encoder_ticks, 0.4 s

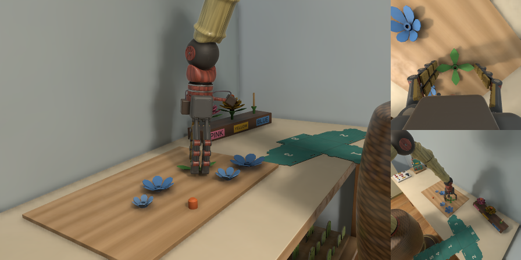R joints -6 27 39 86 11 24 -58, 597 78 29, 6 8 -99, 81 -59 0, 99. Torso joints 256. Base. Camera -35 701 350, 69 -68 -26, -71 -70 -5
1985,2361,2492,3031,2176,2316,1386,99,256,0,0,2048

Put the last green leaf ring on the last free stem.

1984,2354,2490,3035,2173,2322,1389,97,256,0,0,2048
